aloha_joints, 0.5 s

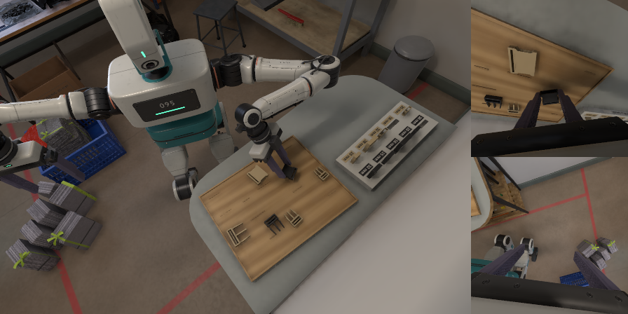R joints 154 66 -116 106 -56 115 -138, 330 -350 232, 0 0 -100, 0 -100 0, 128. L joints 101 65 -90 138 -106 107 -62, 389 328 52, 33 36 -87, -76 64 -3, 45. Torso joints 175. Base. Camera 746 157 833, -50 2 -87, 23 97 -11
[1.758, 1.142, -1.571, 2.404, -1.854, 1.868, -1.081, 0.35, 2.688, 1.151, -2.025, 1.855, -0.980, 2.005, -2.407, 1.00, 0.175, 0.000, 0.000, 0.000]

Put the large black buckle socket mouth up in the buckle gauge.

[1.836, 1.371, -1.444, 2.394, -1.759, 1.834, -1.060, 0.27, 2.688, 1.151, -2.025, 1.855, -0.980, 2.005, -2.407, 1.00, 0.175, 0.000, 0.000, 0.000]
